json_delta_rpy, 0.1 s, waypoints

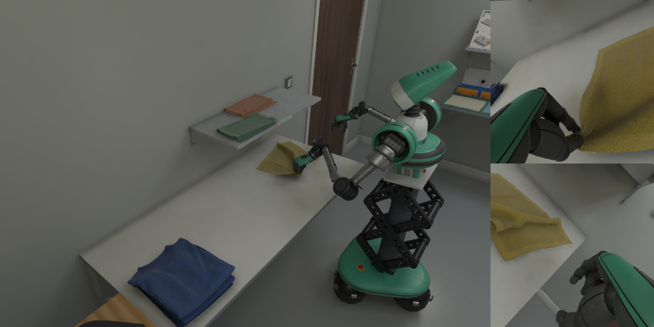R 491 -193 149, 13 2 -99, 96 25 13, 28, tips 15 17 125, 15 76 125, 6 44 74, -10 40 66, -21 39 60. L 516 243 49, 11 10 -99, -71 -69 -14, 0, tips 15 -35 125, 17 -50 125, 6 -45 63, -10 -43 56, -22 -42 51. Base. Camera -336 1728 1170, 55 -65 -53, -77 -63 -2

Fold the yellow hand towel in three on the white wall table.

{"right": {"position": {"x": -0.3, "y": -0.1, "z": -0.2}, "rotation": {"roll": 0.2, "pitch": 0.0, "yaw": -0.1}, "thumb": {"thumb_x": 0.1, "thumb_y": 0.0, "thumb_z": 0.0}, "index": {"index_x": -0.3, "index_y": -0.4, "index_z": -0.1}, "middle": {"middle_x": -0.3, "middle_y": 0.2, "middle_z": -0.2}, "little": {"little_x": -0.7, "little_y": 0.1, "little_z": -0.4}}, "left": {"position": {"x": -26.5, "y": 12.6, "z": 0.4}, "rotation": {"roll": 0.2, "pitch": -0.2, "yaw": -1.8}, "thumb": {"thumb_x": 2.4, "thumb_y": -26.5, "thumb_z": -11.1}, "index": {"index_x": 5.1, "index_y": 26.7, "index_z": -14.2}, "middle": {"middle_x": 0.0, "middle_y": 0.2, "middle_z": 0.1}, "ring": {"ring_x": -0.1, "ring_y": -0.2, "ring_z": -0.1}, "little": {"little_x": 0.7, "little_y": 0.9, "little_z": 0.9}}, "base": {"forward": 0.1, "left": 0.5, "turn_left": 0.0}}
